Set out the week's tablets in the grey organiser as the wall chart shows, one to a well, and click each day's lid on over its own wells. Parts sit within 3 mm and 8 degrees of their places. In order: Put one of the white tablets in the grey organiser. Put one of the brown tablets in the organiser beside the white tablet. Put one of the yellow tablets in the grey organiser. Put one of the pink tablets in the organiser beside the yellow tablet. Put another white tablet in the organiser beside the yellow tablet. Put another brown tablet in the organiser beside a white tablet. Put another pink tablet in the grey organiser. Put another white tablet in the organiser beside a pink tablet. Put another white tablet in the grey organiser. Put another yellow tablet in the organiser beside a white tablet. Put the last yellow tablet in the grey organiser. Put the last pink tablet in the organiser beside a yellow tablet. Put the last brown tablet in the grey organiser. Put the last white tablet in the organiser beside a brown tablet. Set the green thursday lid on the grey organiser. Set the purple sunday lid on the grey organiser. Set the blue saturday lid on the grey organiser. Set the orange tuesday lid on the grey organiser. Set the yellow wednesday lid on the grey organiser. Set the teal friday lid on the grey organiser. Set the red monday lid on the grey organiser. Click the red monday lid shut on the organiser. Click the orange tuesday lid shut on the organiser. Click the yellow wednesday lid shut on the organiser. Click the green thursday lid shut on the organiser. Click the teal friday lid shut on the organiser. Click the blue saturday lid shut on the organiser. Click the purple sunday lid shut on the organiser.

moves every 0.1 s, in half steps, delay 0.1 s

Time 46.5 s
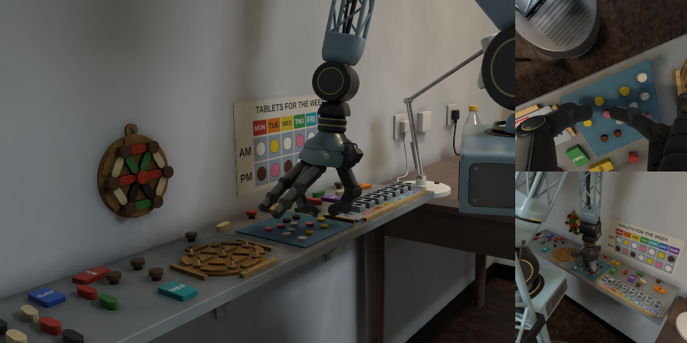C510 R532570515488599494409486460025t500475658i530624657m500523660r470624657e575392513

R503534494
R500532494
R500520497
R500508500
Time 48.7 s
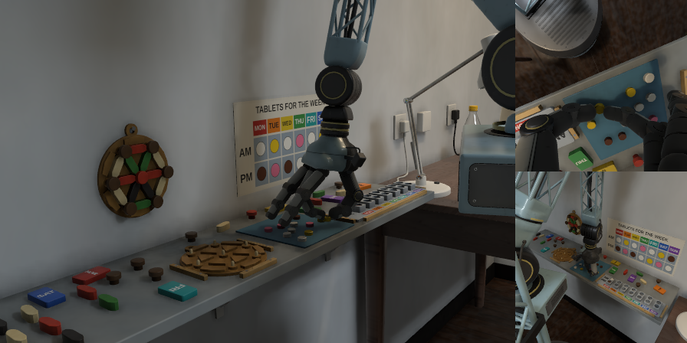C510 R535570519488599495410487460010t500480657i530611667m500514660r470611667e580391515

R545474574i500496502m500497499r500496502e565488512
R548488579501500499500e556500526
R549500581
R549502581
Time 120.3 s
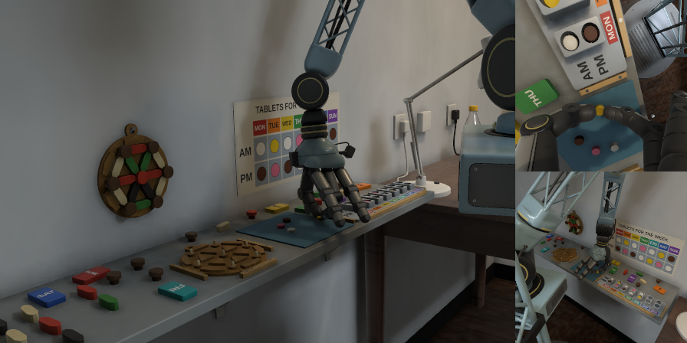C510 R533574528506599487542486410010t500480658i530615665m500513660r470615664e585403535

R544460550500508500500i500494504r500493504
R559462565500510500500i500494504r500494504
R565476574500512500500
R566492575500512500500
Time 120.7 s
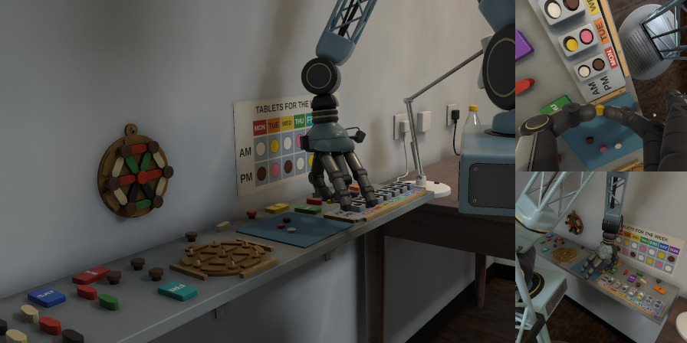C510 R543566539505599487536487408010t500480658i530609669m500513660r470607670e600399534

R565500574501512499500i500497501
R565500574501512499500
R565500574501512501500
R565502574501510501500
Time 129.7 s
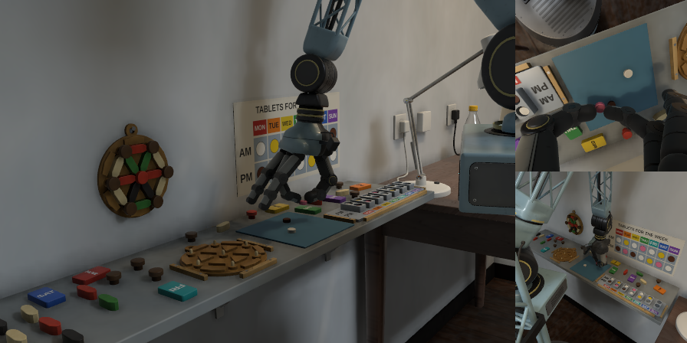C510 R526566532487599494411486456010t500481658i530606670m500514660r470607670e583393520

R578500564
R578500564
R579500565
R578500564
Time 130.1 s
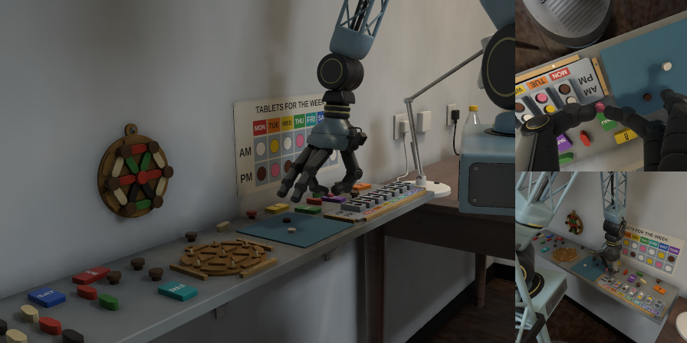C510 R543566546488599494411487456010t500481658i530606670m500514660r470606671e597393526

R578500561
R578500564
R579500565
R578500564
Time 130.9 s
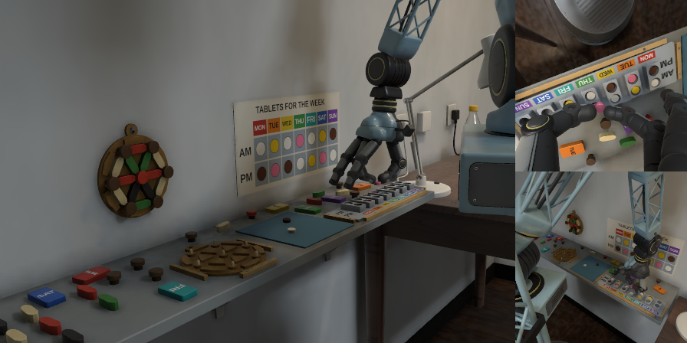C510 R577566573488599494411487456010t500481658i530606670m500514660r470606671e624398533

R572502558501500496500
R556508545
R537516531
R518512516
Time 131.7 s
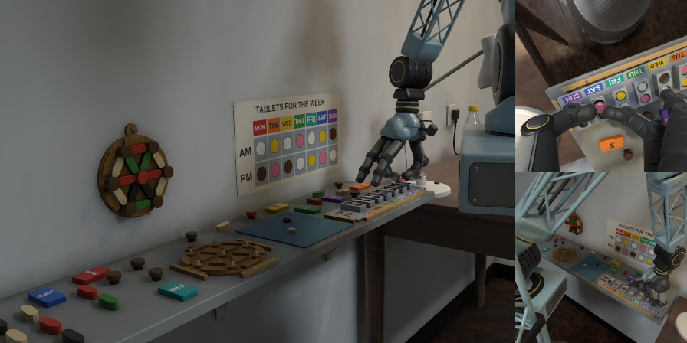C510 R592568585490599495411489456010t500481658i530606670m500514660r470606671e631402537

R494516506
R494518506i500501500m500497499
R497514503i500502499r500501499
hold
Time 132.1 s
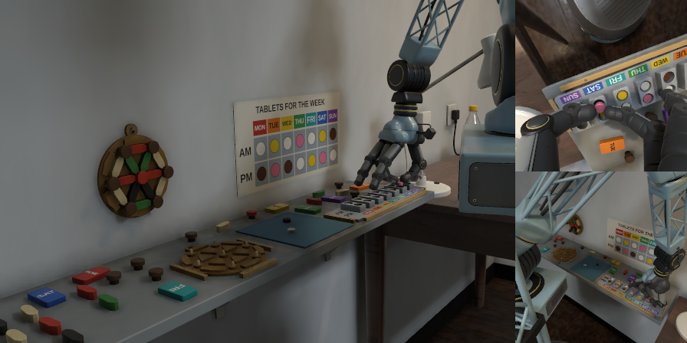C510 R591571586490599495411489456010t500481658i530607670m500514660r470606671e630404539

Ri500502499m500497499r500502498
hold
Rr500502499
Rt500501499m500498499
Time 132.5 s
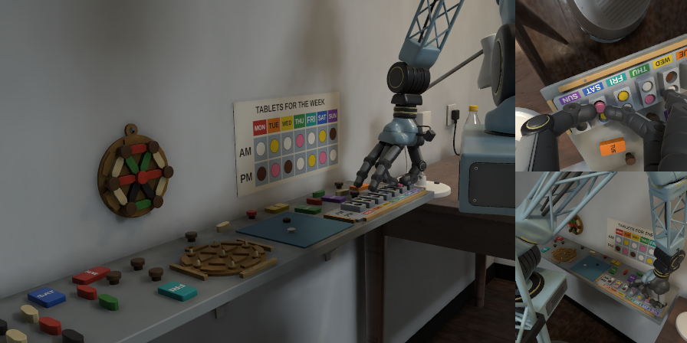C510 R591571586490599495411489456010t500481658i530609669m500514661r470608669e630404539

Rm500499500r500499500
Rt500499500m500501500r500498501
hold
Rt500498500m500502500
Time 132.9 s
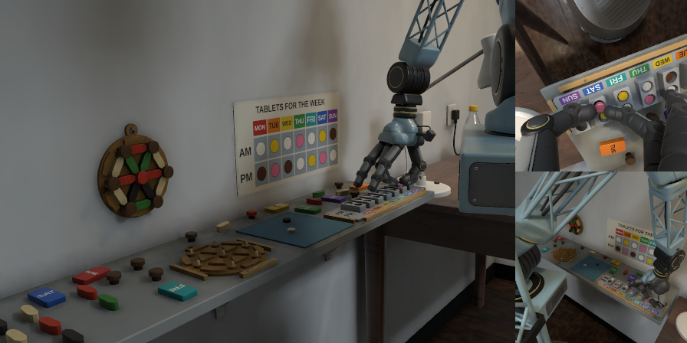C510 R591571586490599495411489456010t500481658i530609669m500514661r470608669e630404539

Rt500496500i500507495m500506500r500508495
Rt500494500i500511492m500508499r500511492
Rt500496500i500512491r500512491
Ri500509493m500503500r500509493
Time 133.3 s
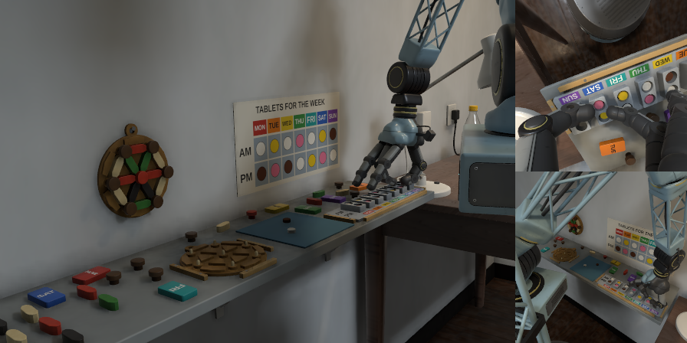C510 R591571586490599495411489456019t500477658i530615665m500520660r470614665e630404539

hold
Rr500504497
R500490500i500502499
R497480497
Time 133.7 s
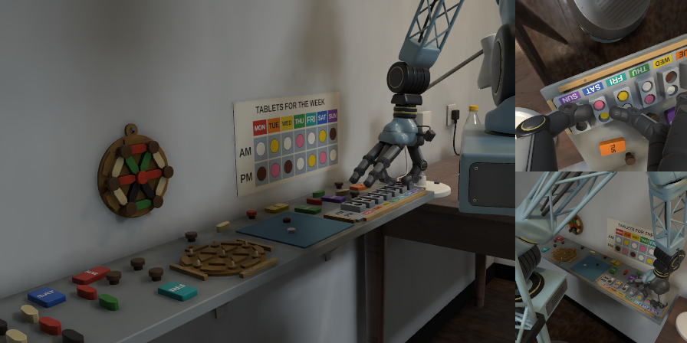C510 R591571586490599495411489456024t500475658i530623658m500523660r470623658e630404539

R486474489
R470474476500498500500
R446482460499496501500i500501499
R425492445499494501500
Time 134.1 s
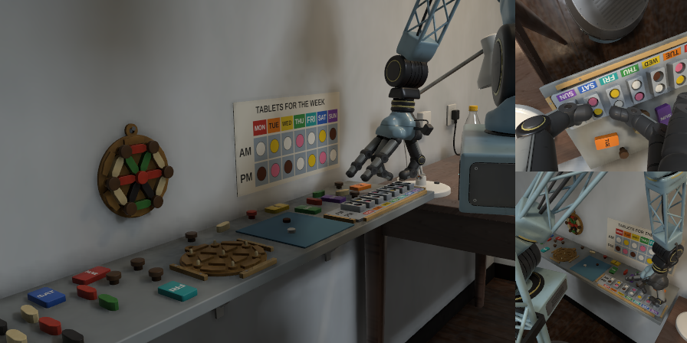C510 R588567584490599495411489456024t500475658i530624658m500523660r470624657e629400536

R417500439
R417500439500494500500
R417500439
R417500439499494501500
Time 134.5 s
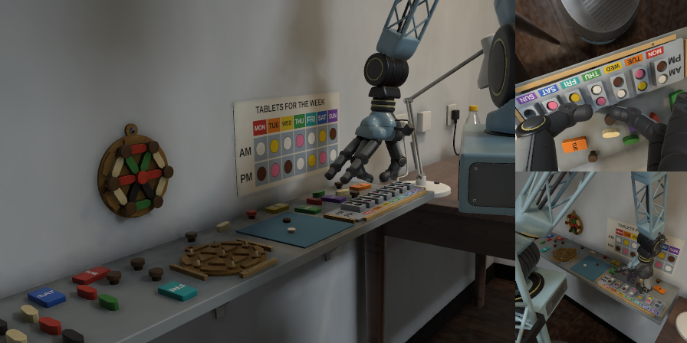C510 R569566570490599494413489452024t500475658i530623658m500523660r470624657e614397532

R417500439499494501500
R420498439500494503500
R418498440500494503500
R418500440499494501500
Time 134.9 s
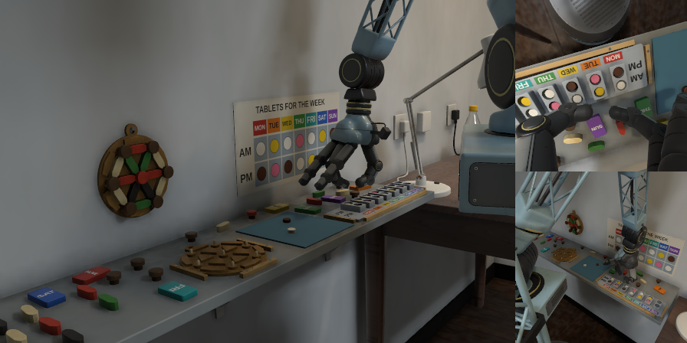C510 R551566557489599494415488448024t500475658i530623658m500523660r470624657e602395529

R418500440
R417500439499496501500
R417500439499494501500
R418502440499494501500
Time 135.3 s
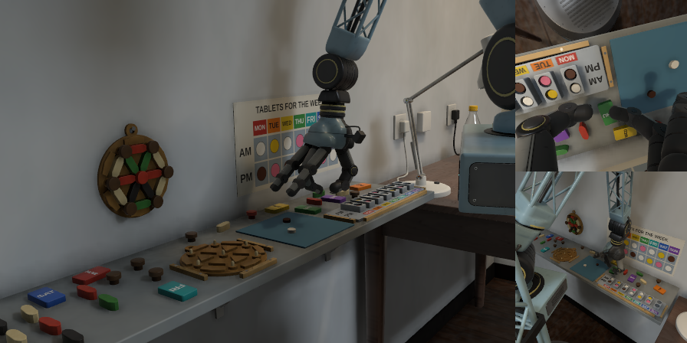C510 R533566544489599493417487446024t500475658i530623658m500523660r470624657e588395526

R421506443499494501500
R425514445500494503500
R442520456
R460520472500498500500
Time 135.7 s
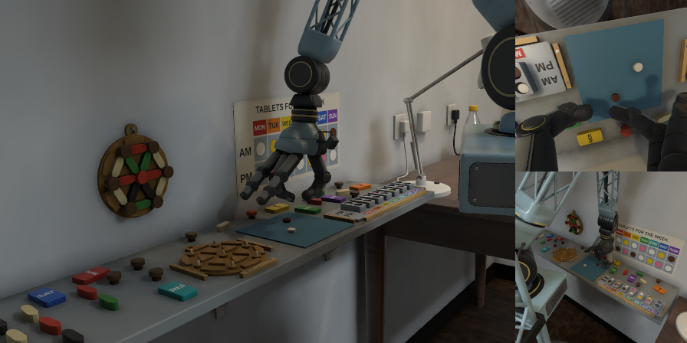C510 R517568532489599492420486442024t500475658i530623658m500523660r470624657e575397523

R482512487
hold
hold
hold
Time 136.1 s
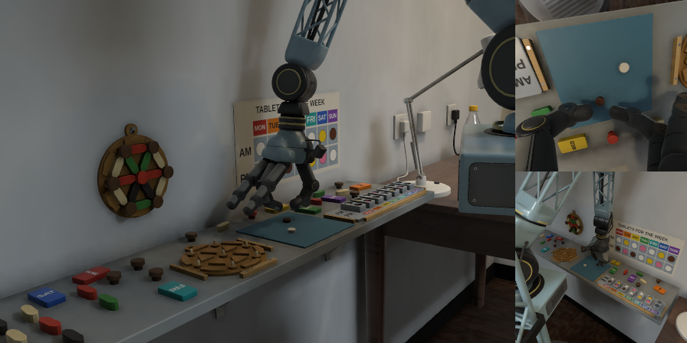C510 R513570529489599492420487442024t500475658i530623658m500523660r470624657e572399523

R500518497
R500534494
R500534494
R501520499
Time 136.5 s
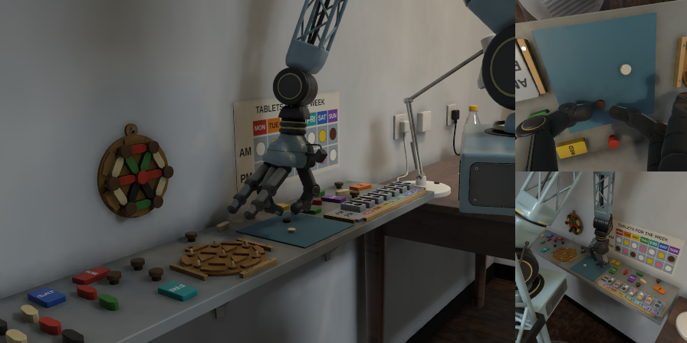C510 R513575529489599492420486442024t500475658i530623658m500523660r470624657e568402525

hold
hold
hold
Rt500501501m500498500
Rt500505501m500495500
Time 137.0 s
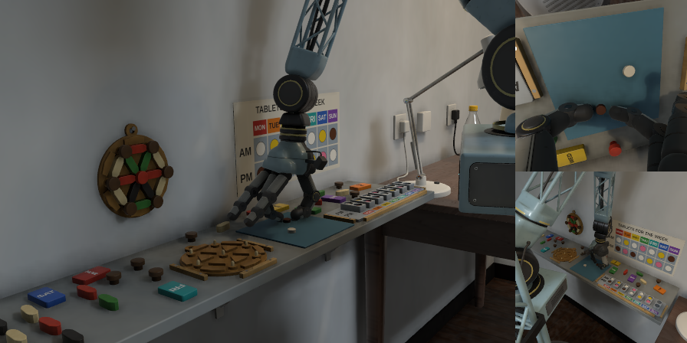C510 R513576529489599492420486442024t500475657i530623658m500523660r470624657e567402525

Rt500505500m500495500
Rm500495500
Rt500503500m500495500
Rt500503500m500495500
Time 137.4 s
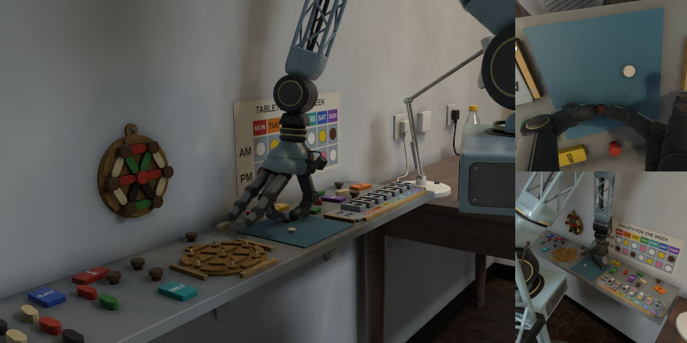C510 R513576529489599492420486442013t500480658i530623658m500516660r470624657e567402525

Rt500503500m500495500
Rt500500499i500501499m500498499
R500502500t500501498i500498501m500496497r500495504
Ri500495504r500493506
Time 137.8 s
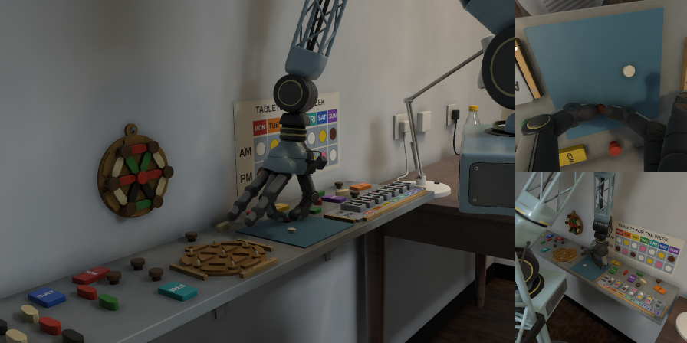C510 R513576529489599492420486442010t500481658i530622660m500514660r470623658e567402525

R500500500t500503499i500495504m500496498r500492506
R500492500i500498502r500492506
R501484501i500499500r500492506
R514472511r500492505
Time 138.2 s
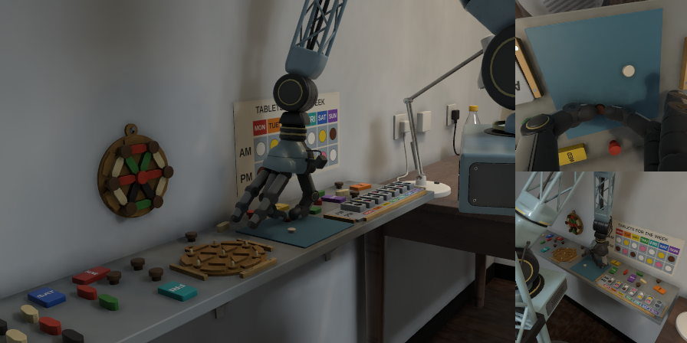C510 R513575529489599492420486442010t500481658i530614666m500514660r470613666e569401525

R530464527i500499501r500493505
R554460545i500494504r500495503
R568462560
R576476565i500500499r500498501
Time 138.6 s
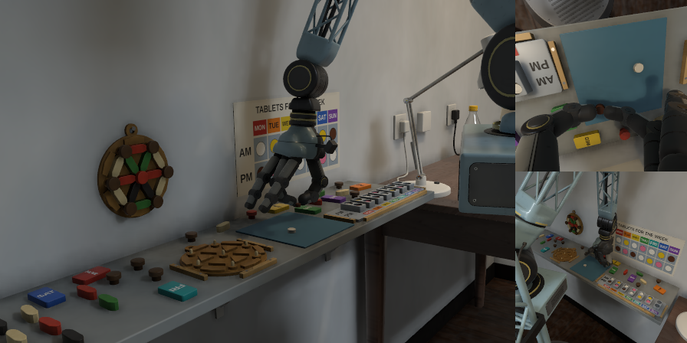C510 R523567537489599492420486442010t500481658i530607671m500514660r470606671e583396525

R576492565
R576502565
R576502565
R576500565
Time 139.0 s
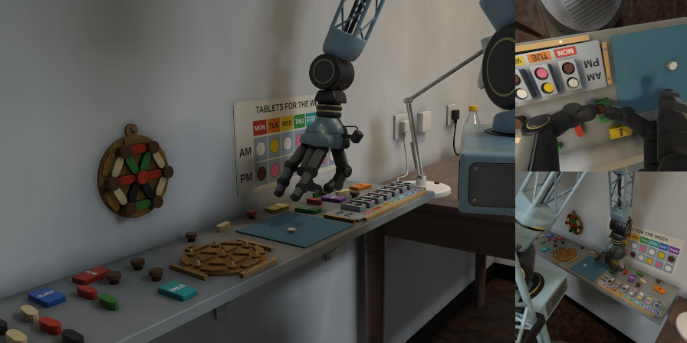C510 R540566552489599492420486442010t500481658i530608670m500514660r470606671e598397531

R575500567501500499500
R576500568
R576500565
R576500565
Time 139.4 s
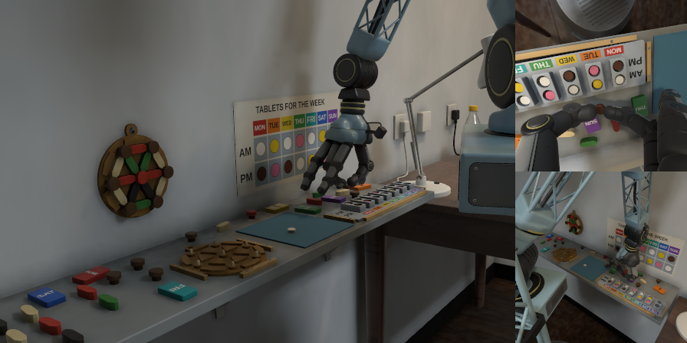C510 R554566564489599492420487442010t500481658i530608670m500514660r470606671e608398533

R576500565501500499500
R576502565
R576502565
R576500568501500499500
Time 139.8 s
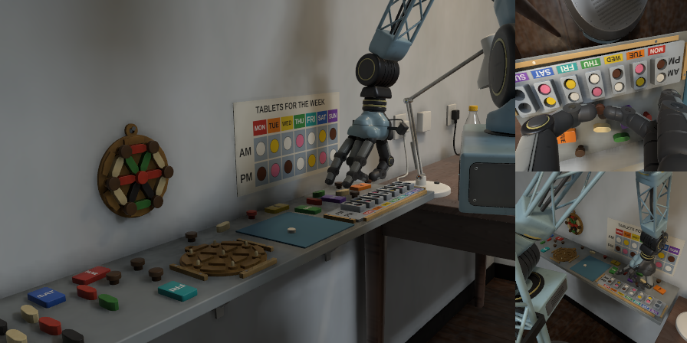C510 R573566580490599492420487442010t500481658i530608670m500514660r470606671e623401538

R578500567
R575500564
R569502561
R554508548
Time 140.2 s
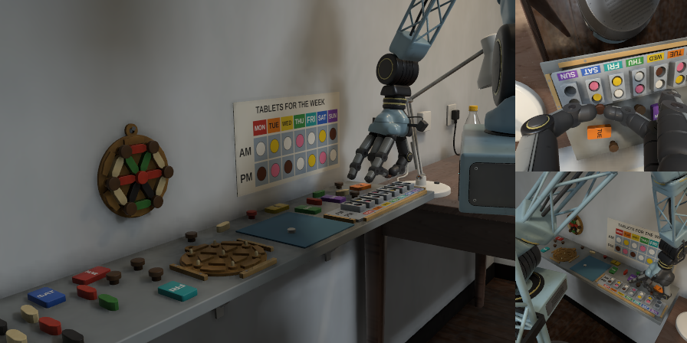C510 R589566594490599493420488441010t500481658i530608670m500514660r470606671e634405540

R537516531
R517512514
R504504504
hold
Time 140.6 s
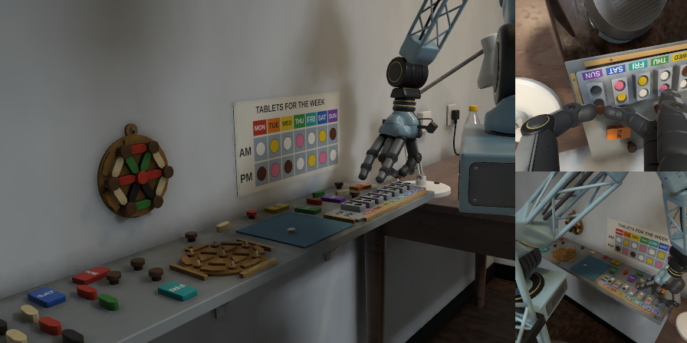C510 R594568598490599493420488441010t500481658i530608670m500514660r470606671e636408542

R499500499501500499500
hold
hold
R501508499
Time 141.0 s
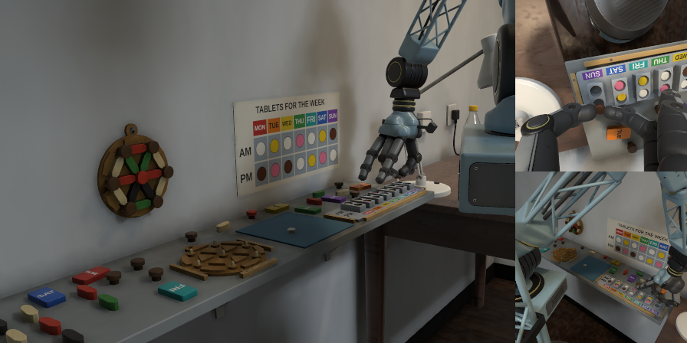C510 R594568598491599493420489441010t500481658i530608670m500514660r470606671e636408542

R501516499t500502499m500496499r500501499
R501518499i500507495r500502499
R500512500m500497499
Ri500507495r500502499
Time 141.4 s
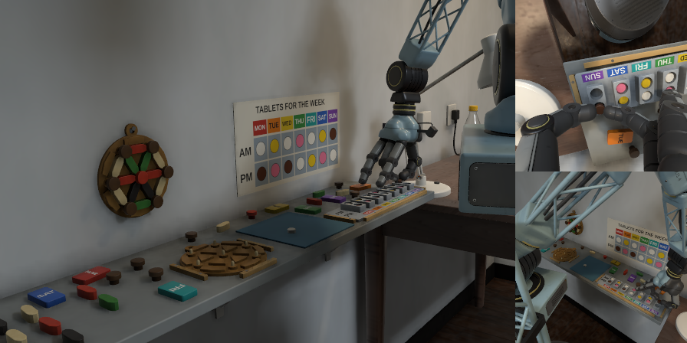C510 R594571598491599493420489441010t500481658i530609669m500514661r470607670e636409544

Rr500502499
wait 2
Rt500501499i500501499m500498499
Rt500501500i500499501m500499500r500499501
Rt500499500m500501500
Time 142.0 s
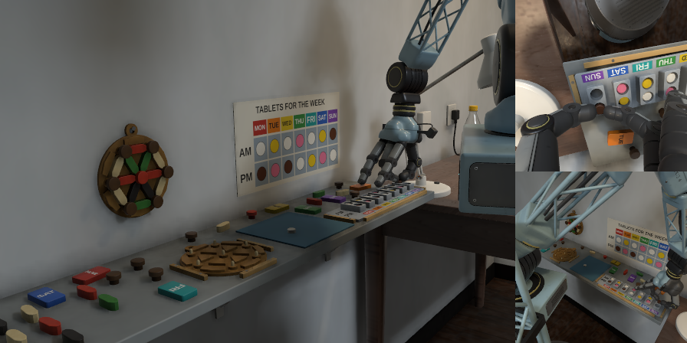C510 R594571598491599493420489441010t500481658i530614666m500514661r470610669e635409544

hold
Rt500498500m500502500r500499500
Rt500495500i500506495m500506500r500507495
Rt500494500i500508493m500508500r500512491
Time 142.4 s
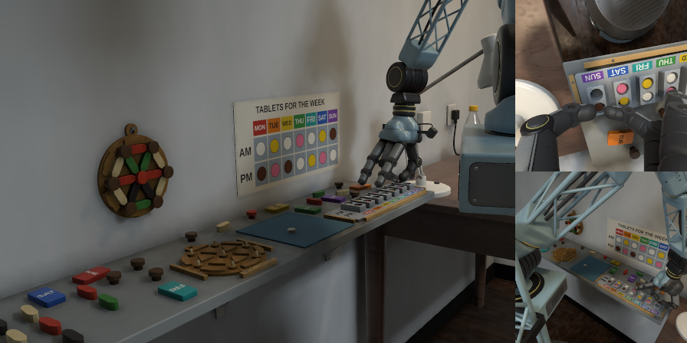C510 R594571598491599493420489441012t500480658i530613667m500515661r470608670e635409544

Rt500496500i500509493r500513490
Ri500507494r500509493
Ri500505496r500505495
Rm500500499r500503498
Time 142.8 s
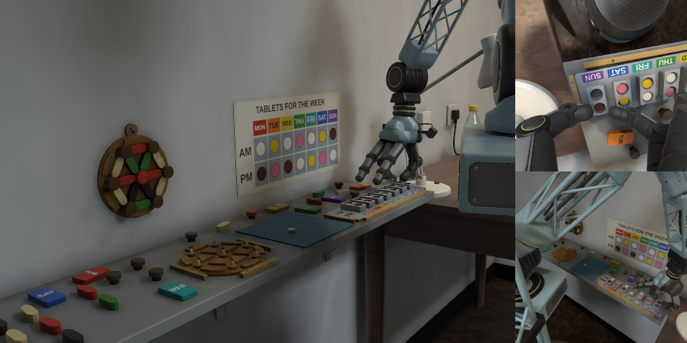C510 R594571598491599493420489441024t500475658i530622660m500522661r470622660e635409544

Rr500501499
R500496500
R500486500
R493476490500498500500
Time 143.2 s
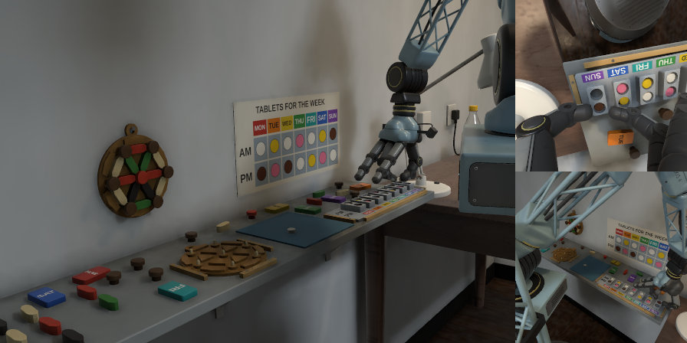C510 R594571598491599493420489441024t500475658i530625657m500522660r470624657e636409543

R479472476500492500500
R459476456499484501500
R439488433499478501500
R428498419500474500500
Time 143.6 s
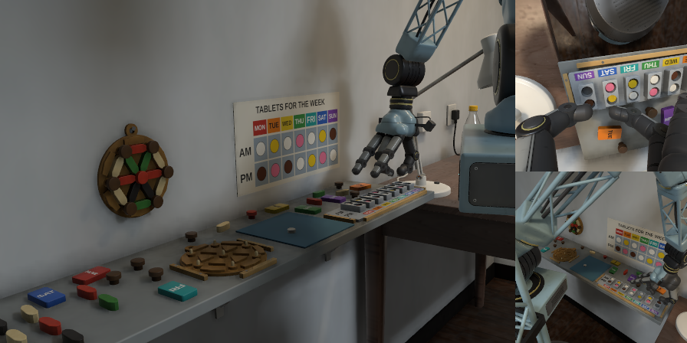C510 R588566591491599492425488435024t500475658i530625657m500522660r470625657e632404539

R424500415500470500500
R424498415499470501500
R427498415499472501500
R425498416497472500500
